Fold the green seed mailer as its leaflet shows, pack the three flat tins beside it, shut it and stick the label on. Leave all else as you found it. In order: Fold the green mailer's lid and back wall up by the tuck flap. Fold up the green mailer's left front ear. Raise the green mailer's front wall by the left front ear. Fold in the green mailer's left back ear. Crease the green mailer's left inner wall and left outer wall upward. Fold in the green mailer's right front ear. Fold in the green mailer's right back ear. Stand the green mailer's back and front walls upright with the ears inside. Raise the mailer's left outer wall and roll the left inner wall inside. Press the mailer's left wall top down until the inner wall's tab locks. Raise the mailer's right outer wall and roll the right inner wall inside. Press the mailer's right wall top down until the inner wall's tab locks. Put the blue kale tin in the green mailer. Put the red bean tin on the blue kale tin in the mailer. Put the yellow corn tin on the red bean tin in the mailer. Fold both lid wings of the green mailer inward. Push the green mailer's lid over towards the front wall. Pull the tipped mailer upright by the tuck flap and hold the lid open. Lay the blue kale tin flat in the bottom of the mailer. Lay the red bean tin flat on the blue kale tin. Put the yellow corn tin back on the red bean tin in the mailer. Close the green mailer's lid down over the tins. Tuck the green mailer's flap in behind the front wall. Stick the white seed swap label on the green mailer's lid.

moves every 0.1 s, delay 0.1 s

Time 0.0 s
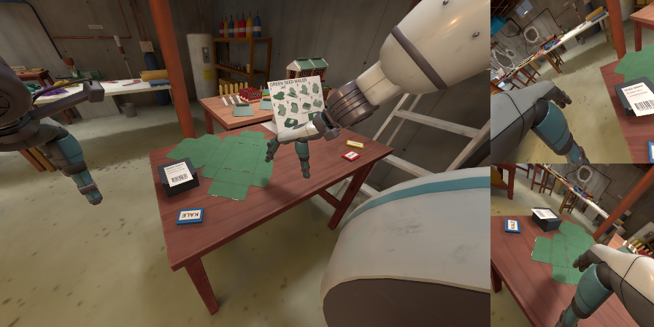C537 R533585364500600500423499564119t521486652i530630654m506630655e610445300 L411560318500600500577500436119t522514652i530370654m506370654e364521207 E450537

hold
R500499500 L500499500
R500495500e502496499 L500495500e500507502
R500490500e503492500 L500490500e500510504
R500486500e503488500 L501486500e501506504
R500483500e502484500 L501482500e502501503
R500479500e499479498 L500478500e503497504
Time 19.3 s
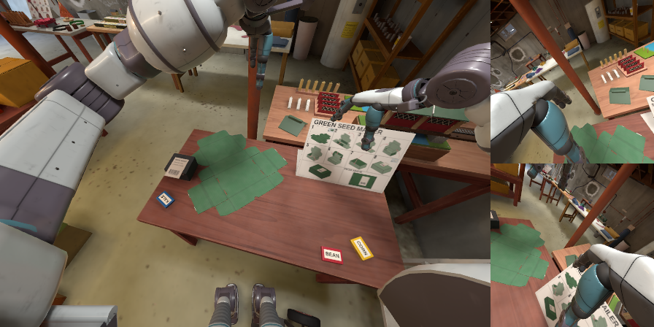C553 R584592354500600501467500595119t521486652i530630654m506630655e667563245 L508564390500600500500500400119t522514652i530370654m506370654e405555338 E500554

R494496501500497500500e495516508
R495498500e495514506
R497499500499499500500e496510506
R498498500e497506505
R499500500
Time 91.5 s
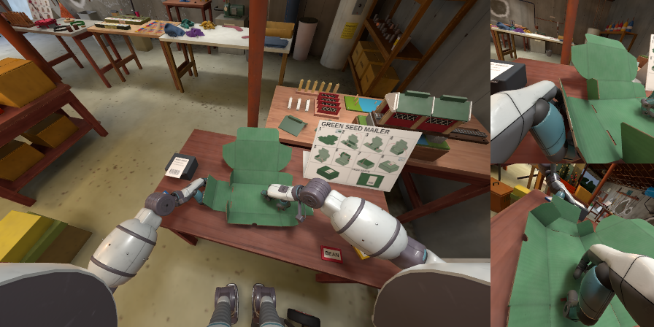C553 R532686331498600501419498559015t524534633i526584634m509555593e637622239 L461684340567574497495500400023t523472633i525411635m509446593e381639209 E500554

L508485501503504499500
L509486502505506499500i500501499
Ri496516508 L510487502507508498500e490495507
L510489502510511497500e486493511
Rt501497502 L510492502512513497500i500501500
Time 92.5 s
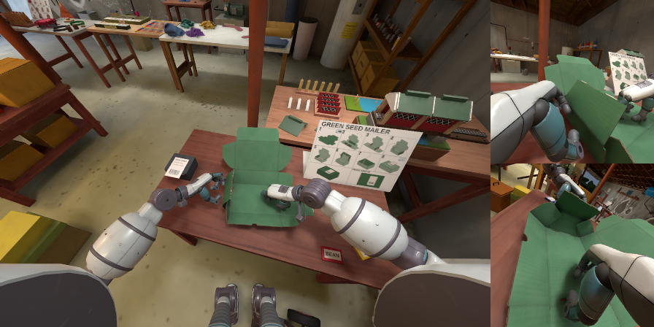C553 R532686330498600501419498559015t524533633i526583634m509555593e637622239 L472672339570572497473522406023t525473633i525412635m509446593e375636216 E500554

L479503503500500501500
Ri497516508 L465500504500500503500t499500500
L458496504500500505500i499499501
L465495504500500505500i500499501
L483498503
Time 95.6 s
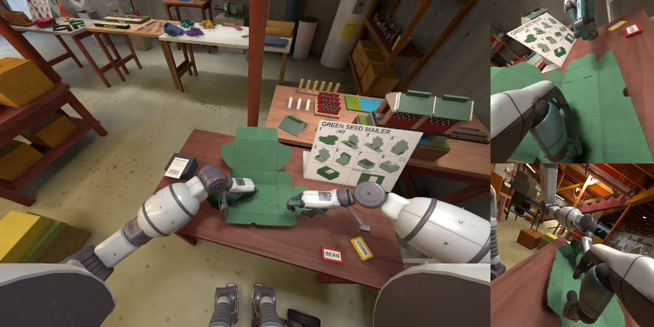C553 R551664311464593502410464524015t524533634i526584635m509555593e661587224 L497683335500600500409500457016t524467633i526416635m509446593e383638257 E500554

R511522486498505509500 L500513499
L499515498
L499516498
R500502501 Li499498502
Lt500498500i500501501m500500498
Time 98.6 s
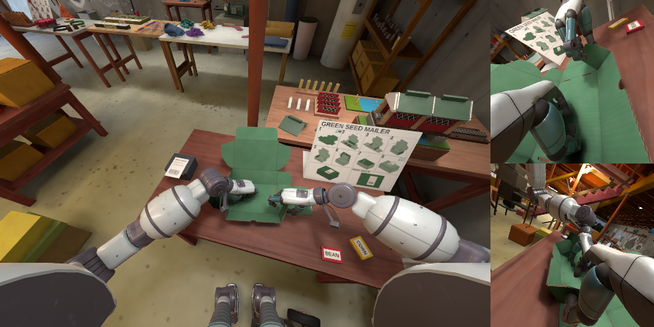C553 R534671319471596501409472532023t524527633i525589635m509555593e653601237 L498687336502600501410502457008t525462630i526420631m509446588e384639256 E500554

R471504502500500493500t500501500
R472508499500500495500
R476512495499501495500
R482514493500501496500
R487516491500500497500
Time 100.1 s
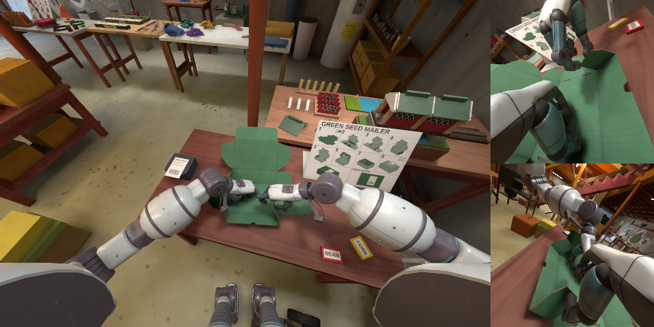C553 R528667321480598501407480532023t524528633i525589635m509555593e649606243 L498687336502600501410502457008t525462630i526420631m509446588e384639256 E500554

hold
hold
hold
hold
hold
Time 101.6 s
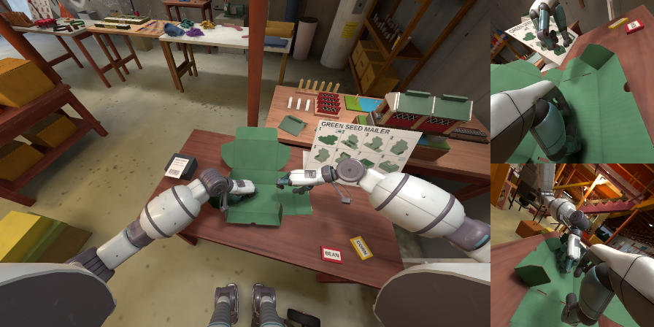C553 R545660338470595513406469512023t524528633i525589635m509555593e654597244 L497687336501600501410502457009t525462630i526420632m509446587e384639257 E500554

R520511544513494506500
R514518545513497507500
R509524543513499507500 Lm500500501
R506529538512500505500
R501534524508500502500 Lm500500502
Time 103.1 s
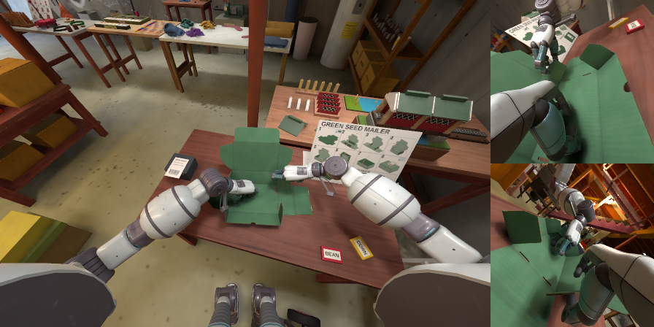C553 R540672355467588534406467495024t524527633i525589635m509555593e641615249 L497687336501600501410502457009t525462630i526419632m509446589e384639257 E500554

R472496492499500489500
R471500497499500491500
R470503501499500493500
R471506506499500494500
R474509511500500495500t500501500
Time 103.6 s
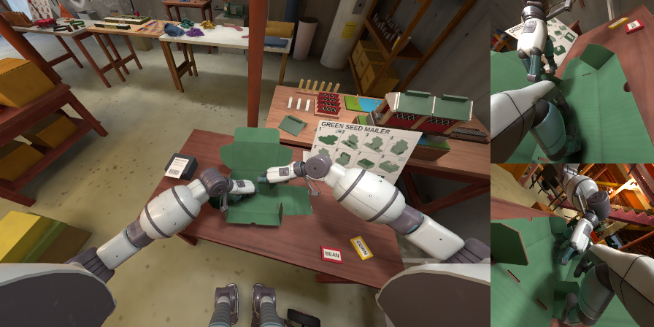C553 R525672352482593533402483495023t524527633i525589635m509555593e639615258 L498687336501600501410502457009t525462630i526419632m509446588e384639257 E500554

R480512514500500496500 Lm500500501
R487513514500500496500
R494509509
hold
hold
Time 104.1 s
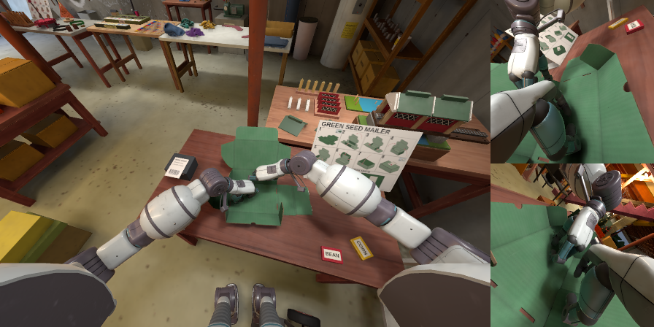C553 R518677358488594533401489495023t524528633i525589635m509555593e629621266 L498687335501600501410502457009t525462630i526419632m509446589e384639256 E500554

hold
R498505505
R497508509
R498507507
R501501501
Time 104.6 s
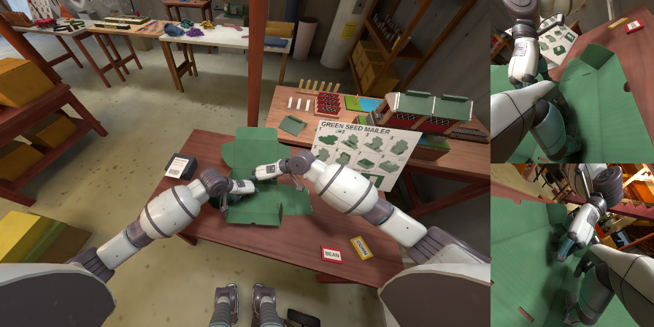C553 R518678360488594533401489495023t524528633i525589635m509555593e628622267 L498687336501600501410502457009t525462630i526419632m509446589e384639256 E500554

R509490490500500502500
R518481481500500504500
R526475478500500505500t500499500
R530473481499500505500
R534473486496505506500
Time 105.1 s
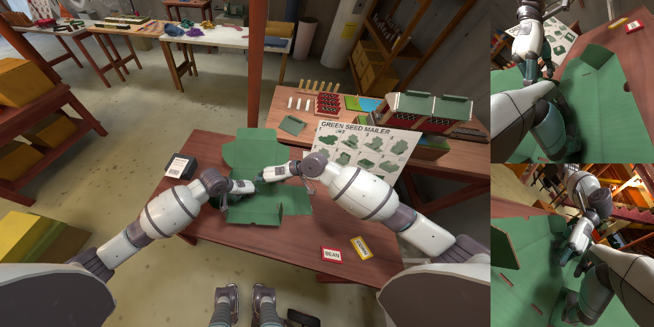C553 R525670352483593533401484495023t524528633i525589635m509555593e636617261 L497687336501600501410502457009t525462630i526419632m509446589e384639257 E500554

R537476490493510509500
R540479493489515512500
R541483494487519515500
R540486493486522516500
R539490491485522516500
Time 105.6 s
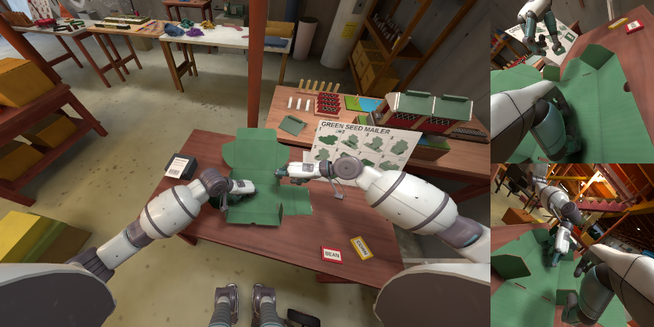C553 R545658346472593524409466523023t524528633i525589635m509555593e652601246 L498687335501600501410502457009t525462630i526419632m509446589e384639256 E500554

R536494492484521516500e519469471
R531500494483521515500e514474477
R523504497480519513500
R515506500478517511500
R511508502476516510500
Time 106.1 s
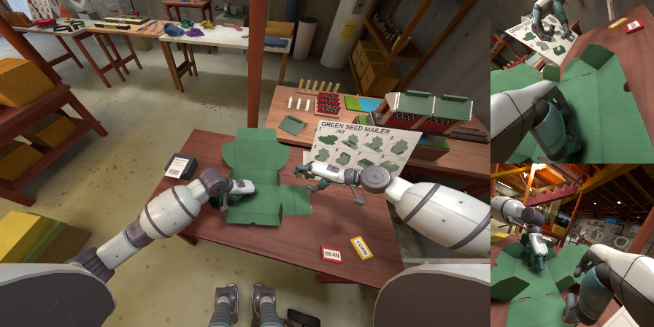C553 R560656342454588508435460565023t524528633i525589635m509555593e661586232 L497687336501600501410502457009t525462630i526419632m509446589e384639257 E500554

R510509503476516510500
R510511502477516511500
R510512503477516510500
R509513502477515510500
R510513502477515510500
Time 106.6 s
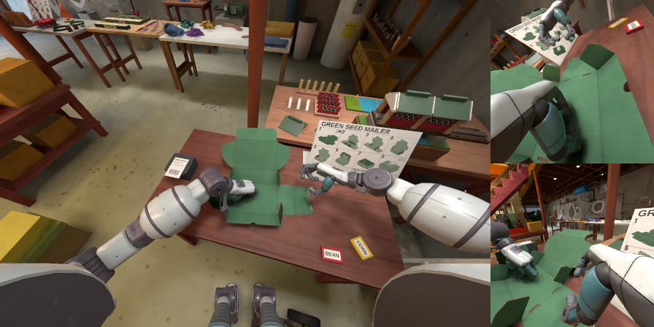C553 R565660342437576487464485592023t524528633i525589635m509555593e662583234 L498687336501600501410502457009t525462630i526419632m509446589e384639257 E500554

R509513501476516510500
R509512501478515510500 Lm500500501
R506508501486509506500e501496504
hold
hold
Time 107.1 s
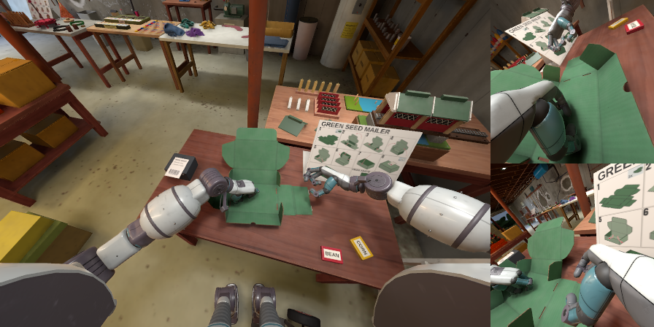C553 R568665342422559480486515598023t524528633i525589635m509555593e663582236 L497687336501600501410502457009t525462630i526419632m509446589e384639257 E500554

hold
hold
Rt500495506i499510504m500501506
Rt500476515i499529506m498515527
Rt499453513i502555501m497557546
Rt495439494i505555493m497588535
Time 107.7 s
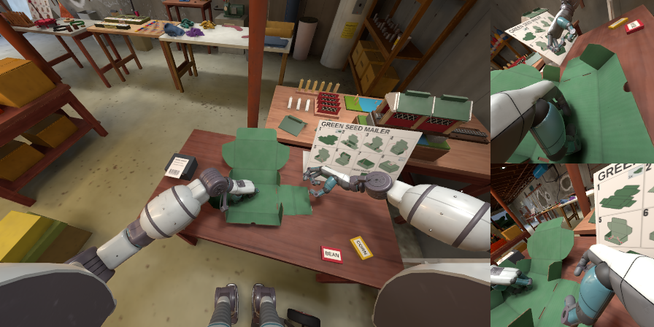C553 R568665342422560480486514598038t524520641i524600639m508557603e663581237 L498687336501600501410502457009t525462630i526419632m509446589e384639257 E500554

Rt497453484i506536490m499582512
Rt498474482i504519491
Rt501491491i502508496m501523492
Rt501497496m501511494
hold
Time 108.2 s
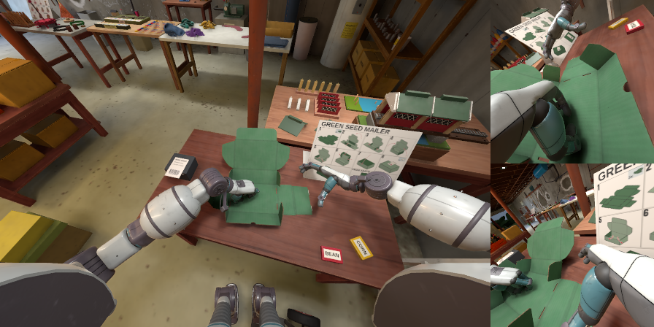C553 R568665342422560480486514598119t521456631i530659631m505653635e663581237 L498687336501600501410502457009t525462630i526419632m509446589e384639257 E500554

R495504502500500501500m500503498
R482513506499500506500m500501500
R470521510499499510500
R465525511499499512500
R466523511499499511500
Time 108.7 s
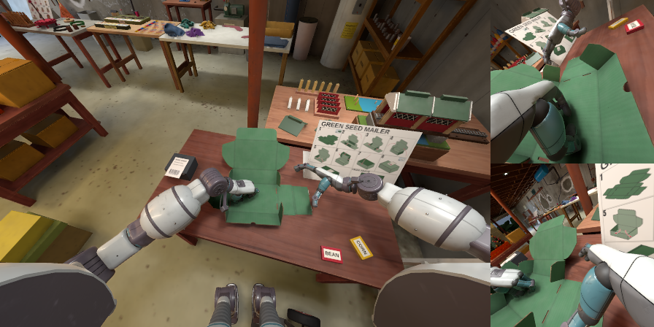C553 R561669344418553479484514598119t522455630i530660630m506660631e658592238 L498687336501600501410502457009t525462630i526419632m509446589e384639257 E500554

R467520508500499508500
R469515506501499505500e480528507
R471511502501499502500e486518507
R474508499502499500500e490512504
R479506494504499500500e493509498
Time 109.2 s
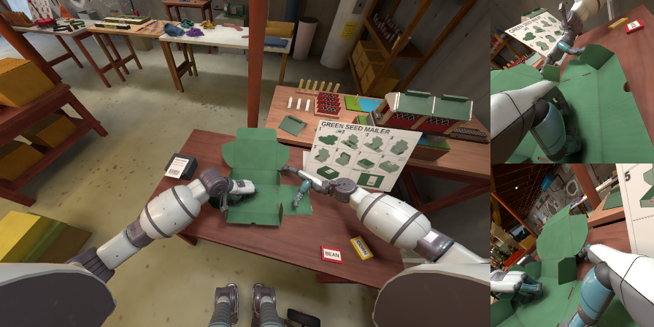C553 R544678347412542477480511597119t522455630i530660630m506660631e645612240 L498687336501600501410502457009t525462630i526419632m509446589e384639256 E500554

R485504490505500500500e496507491
R492504485506500500500
R496503482507500500500
R498502481508501500500
R496502481509503500500
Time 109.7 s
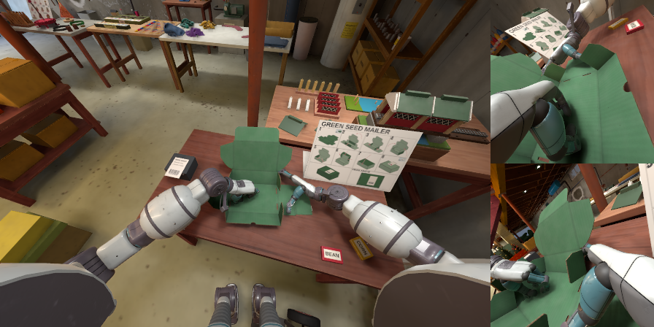C553 R537680341412544480479502598119t522455630i530660630m506660631e643616234 L498687335501600501410502457009t525462630i526419632m509446589e384639256 E500554

R495503482509503501500
R495503484508502501500i500499501
R497502491
R499501498502501500500
hold
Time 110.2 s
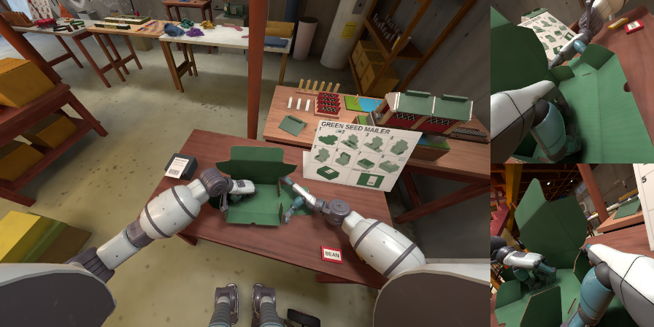C553 R535681333412546490483488598119t522455630i529661629m506660631e638621220 L498687336501600501410502457009t525462630i526419632m509446589e384639257 E500554

Ri502497502
R498500500500501500500
R494501500502505501500i502497503
R490502499503508502500
R490502498502509502500 Lm500500501
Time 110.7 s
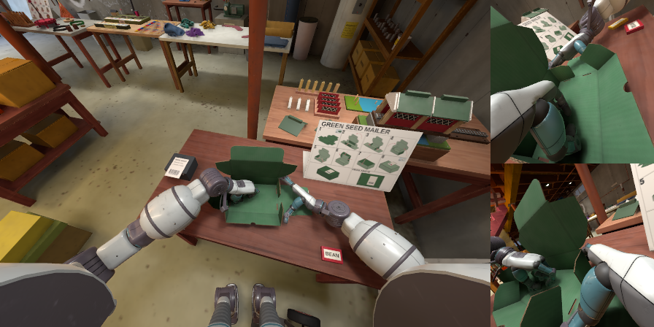C553 R535681333411546494487487598119t522455630i529660630m506660631e637623217 L498687335501600501410501457009t525462630i526420631m509446589e384639256 E500554

R492501498501507501500i502496503
R492501499501506501500 Lt500505503
R492500500500505501500i502495503
R493498500497503500500
R494496501495502500500t501501501 Li499496504
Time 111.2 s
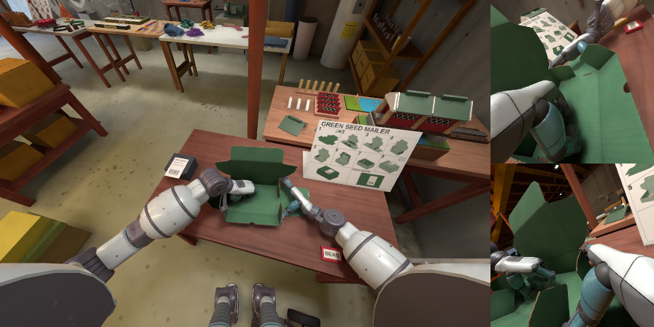C553 R532681333410543506500486599119t520455629i530660630m506660631e632627210 L497687335501600501410501457009t524463630i527421631m509446590e383639257 E500554

R495495502495501500500t503501501
R496495501494501500500
R496494500493501500500t508501501
R497495500493502500500t509501501i500500501
R497495501494502500500t510501501
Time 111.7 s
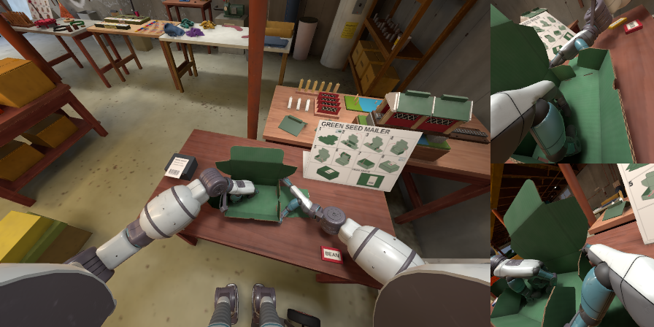C553 R531679332410544503500494600119t516455629i531658632m506660631e640619218 L497687335501600501409501458010t524464630i527421631m509446590e383639257 E500554

R497496501494501500500t511501501i500501500 Lm500500501
Rt511501501
Rt511501501i500500499
R497500501498502500500t511501501i500500499
hold
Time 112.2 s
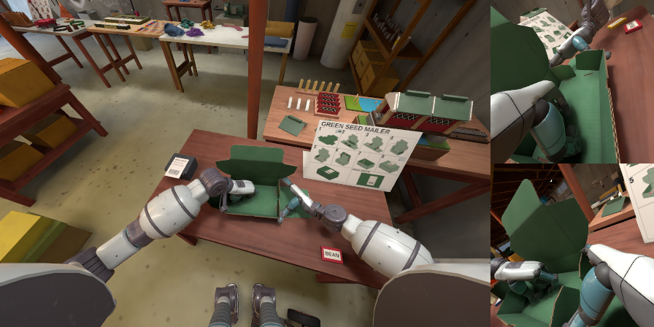C553 R531677332410544500499500600119t519455630i531659631m506660631e645613224 L497687335501600501409501458010t524464630i527422631m509446591e383638257 E500554

Ri499501500
Rt509502501
Rt509502501
hold
R498500501t504504502i500499501m500498502
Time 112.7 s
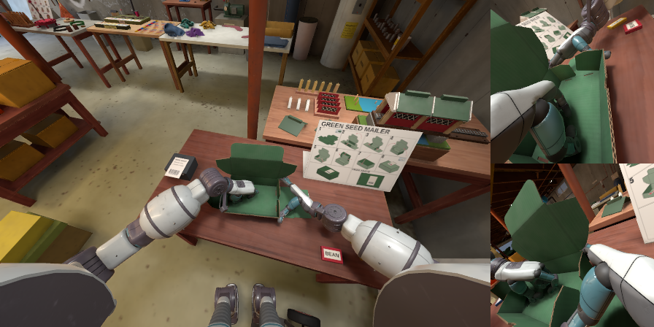C553 R531677332410543500499500600119t521455630i530660631m506660631e645613224 L497687335501600501409501458010t524464630i527422631m509446591e383638257 E500554

R498500500t501507505m500494506
R499500499t500509509m500491508
R500500498t501512511m500490510
R500501498498501500500m500489509
R499501499497501500500t502511508m500500499
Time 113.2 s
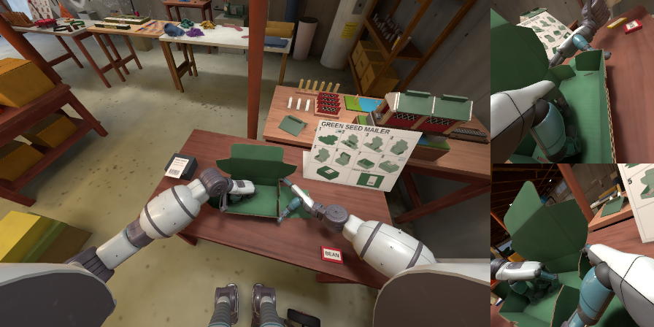C553 R532677331410543500500501600119t519460635i530660631m506654640e646612224 L497687335501600501409501458010t524464630i527422631m509446591e383638257 E500554

R497501500t503508505i500495503m500495500
R497500500497502500500t503504501m499494501
R498499500497502500500m499493503
R498499500497502500500t505503501
R498499500497502500500
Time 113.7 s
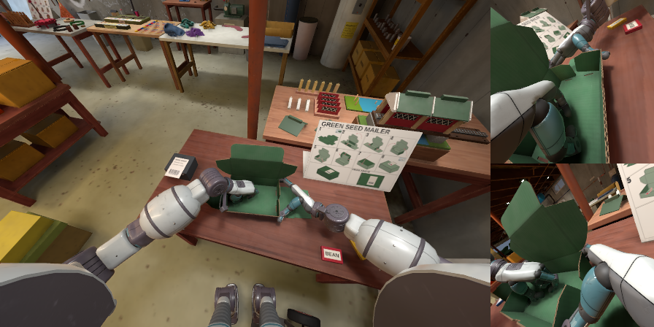C553 R532676331410543499500504600119t517462636i529658632m506654640e649609226 L497687335501600501409501458010t524464630i527422631m509446591e383638257 E500554

R498499500497502500500
R498499501497502500500
R498499501497501500500t507504503i500499501
R498500501497501500500
R498500501497502500500
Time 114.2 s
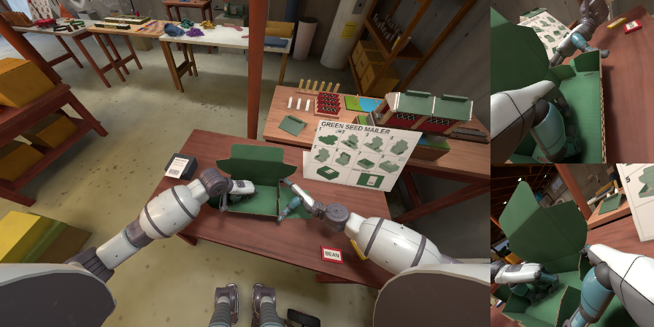C553 R532675331410543498501506600119t516462635i529657633m506653640e650607229 L497687335501600501409501458010t524464630i527422631m509446591e383638257 E500554

R498500500t509503503m499495502
hold
hold
hold
R498500501498501500500
R499500501498500500500
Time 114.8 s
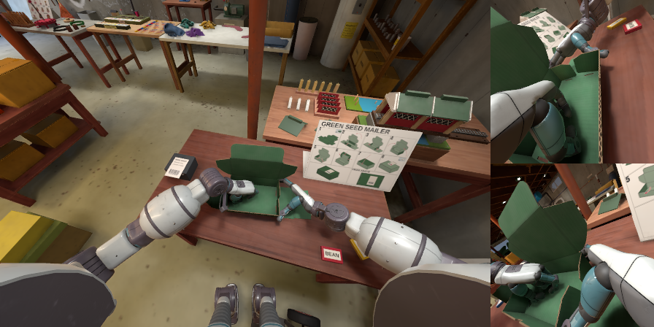C553 R532675331410543498501507600119t517463636i529657633m506653640e651606230 L497687335501600501409501458010t523464630i527422631m509446591e383638257 E500554

Ri500498501m499495501
R499501501498500500500
R500501501
R500501500498500500500
R500501500
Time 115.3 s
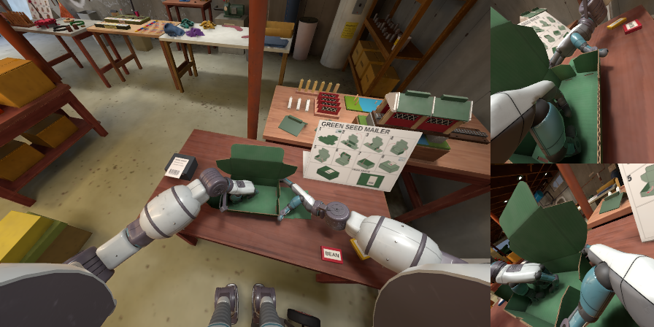C553 R532675331410543496499507600119t520463637i529655634m505652640e651606230 L497687335501600501409501458010t523464630i527422631m509446591e383638257 E500554

Rt503502501m500495502
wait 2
Rt488504504
Rt489506505
Rt491505505
Rt501502503
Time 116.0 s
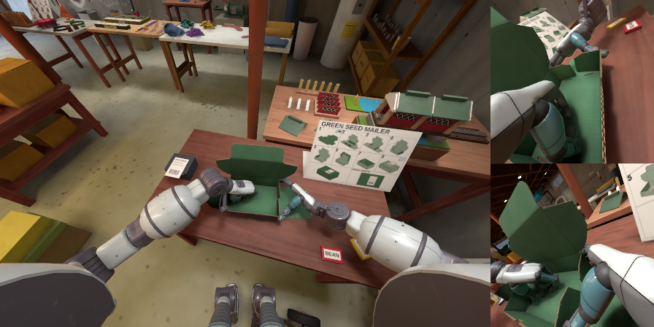C553 R532675331410543496499507600119t512464638i529655634m505652640e651605231 L497687335501600501409501458010t523464630i527422631m509446591e384638257 E500554

Rt505500502m499495502
Rt506499500i499500500
Rt506498500m498495502
hold
hold
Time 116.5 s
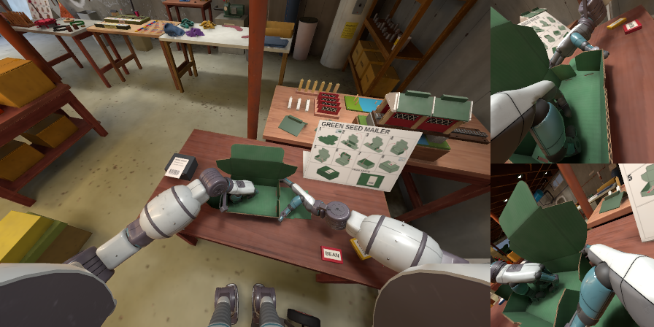C553 R532675331410543496499507600119t512463639i529656633m505652640e651605231 L497687335501600501409501458010t523464630i527422631m509446591e384638257 E500554

hold
Rt504501501
hold
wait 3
R500500500497501500500
R500500500496501500500
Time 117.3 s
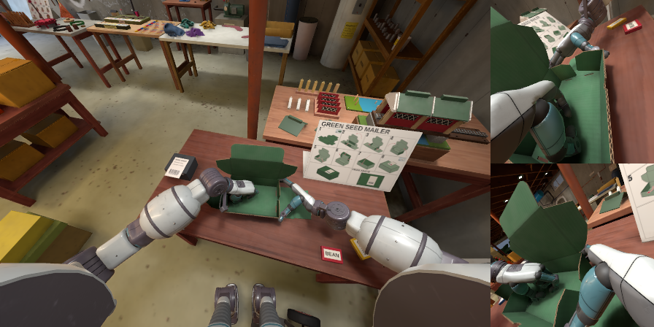C553 R532675331410543496499507600119t512463639i528656633m505652640e651606230 L497687335501600501409501458010t523464630i527422631m509446591e384638257 E500554

R500499499496501500500
R499499499495501501500
R499499499495501501500
R499499499495501500500
R499499498495501500500
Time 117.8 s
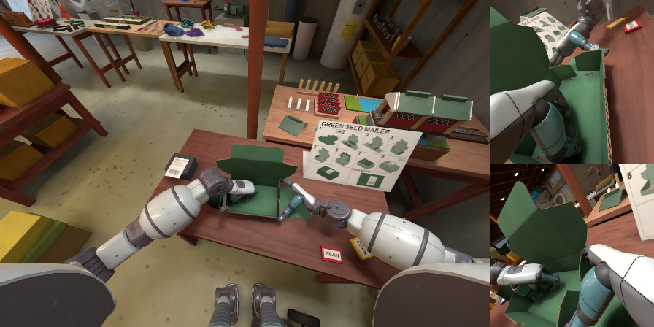C553 R532674331410542494499511599119t512463639i528656633m505654640e653602234 L497687335501600501409501458010t523464630i527422631m509446591e383638257 E500554

R500499498495501500500
hold
hold
hold
L498498499
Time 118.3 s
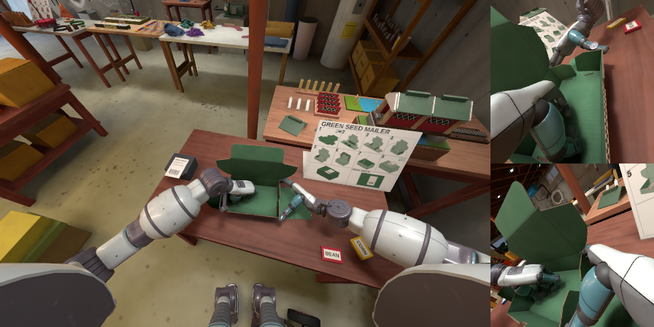C553 R532673331410542493499514599119t512463639i528656633m505655639e655598238 L497687335501600501409501458010t523465630i527422631m509446591e383638257 E500554

L497483499
R500500501 L498469500
L498463499500500500500i500499500m500499502
L495465497i500499500
L490468496499502501500e491491507
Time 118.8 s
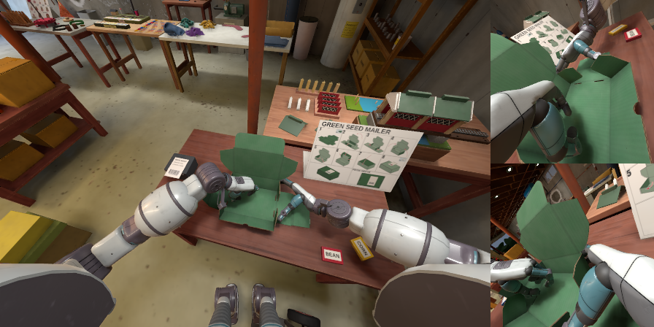C553 R532673330410542493500516599119t516463640i528656633m504648642e656597238 L496675334500600501409500458015t524467633i526417635m509446592e382636258 E500554

L484475496499512502500
L480483496499522504500
L474490496498526505500
L471494495497527505500
L473500494498525505500
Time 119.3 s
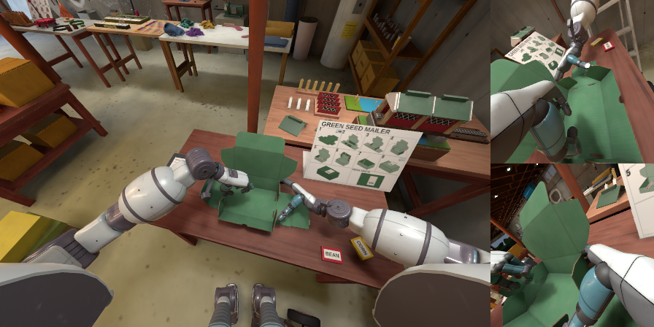C553 R532673330410542493500516599119t516463640i528656633m504648642e656597239 L487663332495600501402495482016t524467633i526416635m509445593e373627267 E500554

L478506495498520504500
L486516496498512503500
L494523499
L499528500
L500526500
